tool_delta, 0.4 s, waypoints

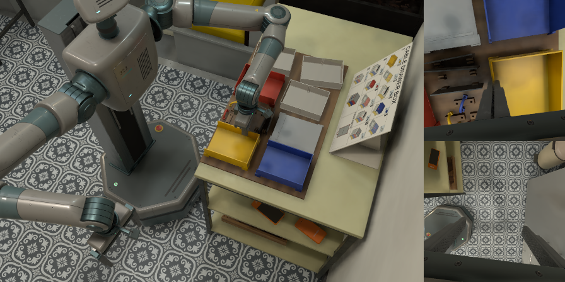R -314 1179 328, 0 100 0, -52 0 -85, 128. L 73 1387 824, 0 100 0, -39 0 -92, 2. Base. Camera 1439, -4 87 49, 100 4 0

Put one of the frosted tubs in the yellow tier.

R500500500500500500500 L500500494499500501515 B500500500
